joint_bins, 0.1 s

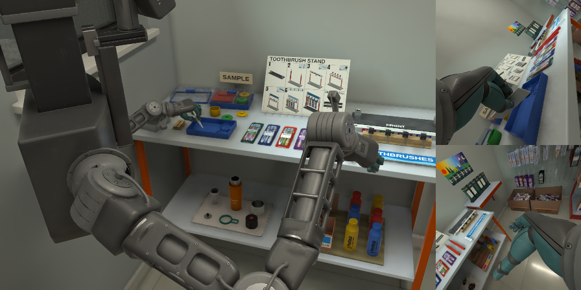R joints 56 51 -37 109 -117 75 -87, 606 -186 342, 18 74 -65, 86 -44 -27, 96, tips 15 -12 123, 21 106 124, 4 106 125, -13 107 122. L joints -18 26 42 99 68 -33 -58, 457 651 86, 55 34 -76, -83 11 -55, 0, tips 15 -38 124, 24 -52 126, 6 -52 125, -10 -41 57. Torso joints 393. Base. Camera 59 -882 871, 26 82 -51, 94 -33 -6

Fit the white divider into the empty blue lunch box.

128 128 128 128 128 128 128 255 128 128 128 128 128 128 128 128 128 128 128 128 131 137 123 123 130 120 127 0 128 128 128 128 128 128 128 128 128 128 128 128 128 128 128 128
